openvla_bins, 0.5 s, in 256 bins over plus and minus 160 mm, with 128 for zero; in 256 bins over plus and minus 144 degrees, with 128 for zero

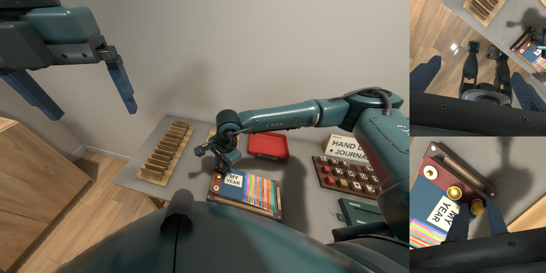R 61 110 512, 0 69 73, -58 -59 56, 27. L -184 -47 225, 0 69 73, 99 -10 10, 110. Base. Head -8 47. Camera 531, 0 -69 -73

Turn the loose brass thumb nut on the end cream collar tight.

129 128 128 128 88 86 63 128 128 128 128 128 128 255 128 128 128 128 128
